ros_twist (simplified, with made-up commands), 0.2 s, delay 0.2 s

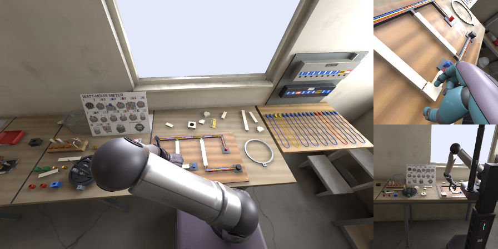R 347 194 903, -2 8 -100, 15 -99 -8, 28, tips 15 17 124, 15 77 126, 7 44 74, -10 40 64, -22 40 56. Base. Head -4 51. Camera 17 151 1673, 63 -5 -77, -7 -100 0

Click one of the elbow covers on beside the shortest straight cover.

twist: {linear: {x: 0.000, y: 0.000, z: 0.000}, angular: {x: 0.00, y: 0.00, z: 0.00}}
gripper: {position: 0.028}
thumb: {thumb_x: 0.000, thumb_y: 0.000, thumb_z: 0.000}
index: {index_x: 0.000, index_y: 0.000, index_z: 0.000}
middle: {middle_x: 0.000, middle_y: 0.000, middle_z: 0.000}
ring: {ring_x: 0.000, ring_y: 0.000, ring_z: 0.000}
little: {little_x: -0.002, little_y: 0.000, little_z: 0.007}
cmd_vel: {linear: {x: 0.000, y: 0.000}, angular: {z: 0.00}}
head: {pan: 0.00, tilt: 0.00}
